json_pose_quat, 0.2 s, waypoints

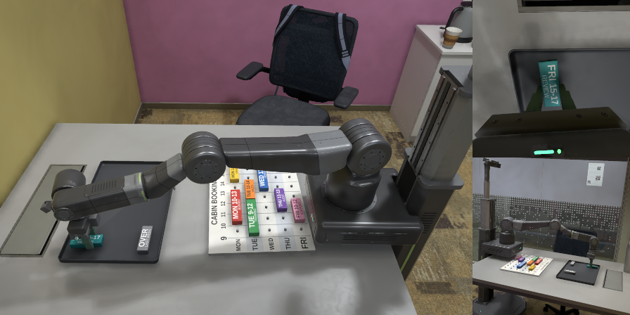R 839 102 22, -1 0 -100, 8 -100 0, 31. Base. Camera 400 793 932, 0 -77 -64, -100 -1 1
{"arm": {"position": [0.839, 0.102, 0.022], "rotation": [0.001, 0.999, 0.040, -0.004], "gripper": 0.031}, "base": [0.000, 0.000, 0.000]}

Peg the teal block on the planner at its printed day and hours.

{"arm": {"position": [0.838, 0.102, 0.044], "rotation": [0.001, 0.999, 0.040, -0.003], "gripper": 0.021}}
